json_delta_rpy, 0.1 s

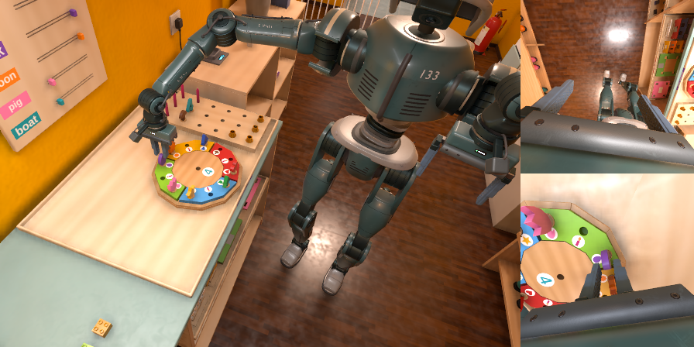R 435 -565 95, 0 -1 -100, 26 -97 1, 22. L 358 201 437, 0 0 -100, 0 -100 0, 110. Base. Camera 950 80 911, -59 -31 -75, -55 83 10

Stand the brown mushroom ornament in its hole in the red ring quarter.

{"right": {"position": {"x": -11.6, "y": -6.1, "z": 13.9}, "grip": 0.29}}
